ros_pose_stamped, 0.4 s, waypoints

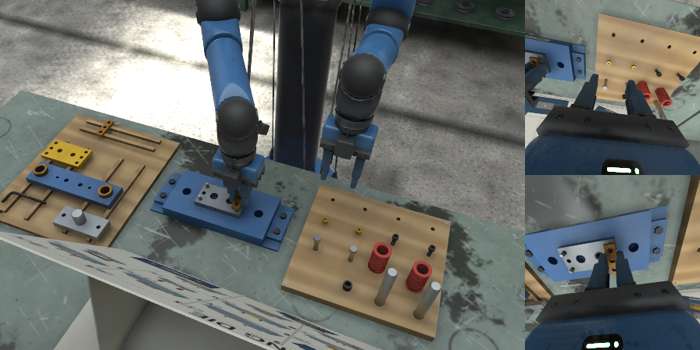R 510 -41 53, 1 0 -100, 13 99 0, 17. L 481 160 141, 15 -2 -99, 14 99 0, 50. Base. Camera 1111 138 842, -64 -14 -75, -22 98 1
right_pose: {position: {x: 0.5101, y: -0.0411, z: 0.0528}, orientation: {x: 0.066, y: 0.998, z: -0.001, w: 0.003}}
right_gripper: {position: 0.0170}
left_pose: {position: {x: 0.4809, y: 0.1599, z: 0.1408}, orientation: {x: 0.070, y: 0.995, z: -0.005, w: 0.076}}
left_gripper: {position: 0.0495}
base: {forward: 0.0000, left: 0.0000, turn_left: 0.000}

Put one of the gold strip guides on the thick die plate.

right_pose: {position: {x: 0.5101, y: -0.0411, z: 0.0428}, orientation: {x: 0.068, y: 0.998, z: -0.001, w: -0.002}}
right_gripper: {position: 0.0000}
left_pose: {position: {x: 0.4809, y: 0.1600, z: 0.1408}, orientation: {x: 0.067, y: 0.995, z: -0.004, w: 0.076}}
base: {forward: -0.0005, left: 0.0001, turn_left: 0.000}
